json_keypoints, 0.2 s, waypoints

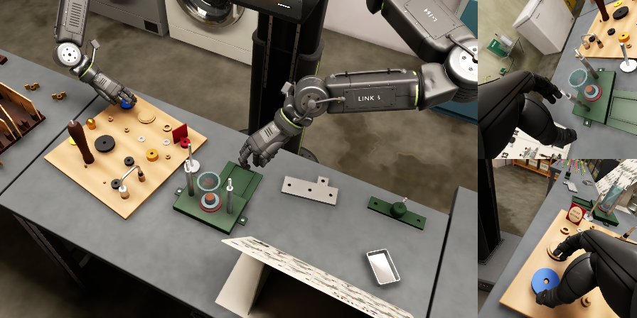R 300 -360 58, -37 8 -93, 20 98 1, 58, tips 13 4 105, 20 75 106, 6 75 105, -8 34 56, -18 33 50. L 431 142 212, 0 0 -100, -77 64 0, 50, tips 13 -8 104, 20 -71 105, 5 -71 105, -8 -34 56, -18 -33 50. Base. Camera 964 340 985, -53 -25 -81, -45 89 2
{"right": {"points": [344.4, -369.2, 169.5, 292.2, -398.1, 58.2, 307.7, -321.1, 58.7], "thumb": [12.7, 3.7, 104.8], "index": [19.9, 74.7, 105.5], "middle": [5.5, 75.0, 105.0], "ring": [-8.4, 33.6, 55.7], "little": [-18.1, 32.7, 49.8]}, "left": {"points": [431.0, 142.1, 332.0, 404.3, 164.2, 211.9, 458.0, 119.3, 212.1], "thumb": [12.7, -8.1, 104.4], "index": [19.8, -70.8, 105.2], "middle": [5.2, -70.6, 105.4], "ring": [-8.1, -33.5, 55.6], "little": [-17.7, -32.7, 50.1]}, "base": [0.0, 0.0, 0.000]}

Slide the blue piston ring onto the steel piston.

{"right": {"points": [342.7, -372.1, 165.5, 290.1, -402.1, 54.7, 304.1, -325.0, 55.0], "thumb": [12.8, 3.6, 104.8], "index": [19.9, 74.8, 105.5], "middle": [5.5, 74.6, 105.1], "ring": [-8.4, 33.6, 55.8], "little": [-18.0, 32.7, 49.6]}, "left": {"points": [438.3, 166.8, 341.5, 411.3, 189.3, 221.5, 465.2, 144.3, 221.5], "thumb": [12.7, -8.0, 104.4], "index": [19.8, -71.0, 105.2], "middle": [5.2, -70.5, 105.4], "ring": [-8.2, -33.5, 55.6], "little": [-17.8, -32.5, 49.3]}}
